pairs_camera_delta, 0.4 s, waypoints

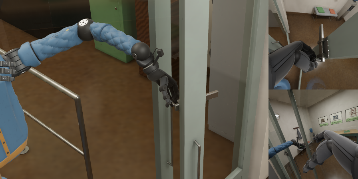R -444 -71 1506, 68 6 73, 73 2 -68, 96, tips 17 -13 122, 29 106 123, 6 107 125, -18 107 121. L 138 46 1690, 15 93 -34, -70 -14 -70, 13, tips 17 -34 122, 25 -63 124, 6 -64 124, -14 -60 121. Camera 2415, -6 -82 -57

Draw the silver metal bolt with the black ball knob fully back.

R: position x=+0 y=+0 z=+1 | L: position x=-48 y=+16 z=-16 rotation rx=+0.2 ry=-0.1 rz=+0.2 grip=-13 thumb thumb_x=+2 thumb_y=-21 thumb_z=-7 index index_x=-2 index_y=+19 index_z=-7 middle middle_x=+0 middle_y=+10 middle_z=-3 ring ring_x=+0 ring_y=+3 ring_z=+0
